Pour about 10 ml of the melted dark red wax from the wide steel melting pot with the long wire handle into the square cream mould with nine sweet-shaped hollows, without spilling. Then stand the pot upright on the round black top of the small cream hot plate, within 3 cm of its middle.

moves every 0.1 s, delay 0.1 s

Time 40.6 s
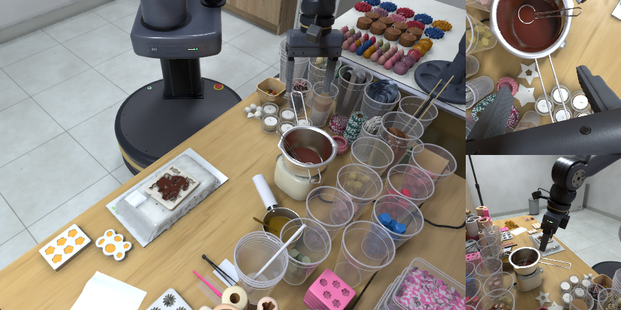C549 R542622408501597474400500498076e489526474

hold
hold
hold
hold
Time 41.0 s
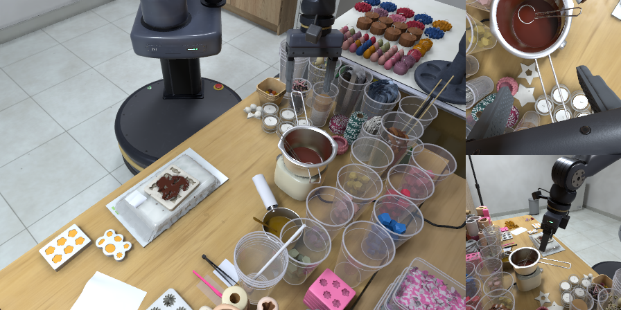C549 R542622408501597474400500498076e489526474

hold
hold
hold
hold
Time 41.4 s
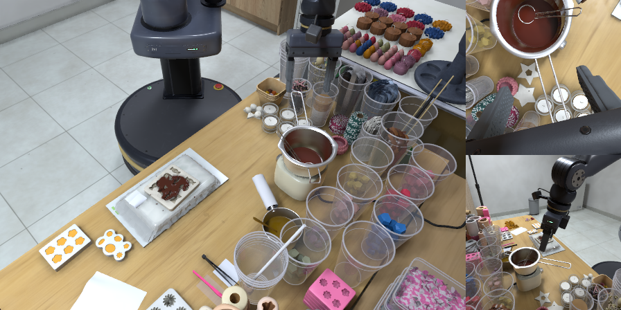C549 R542622408501597474400500498076e489526474

hold
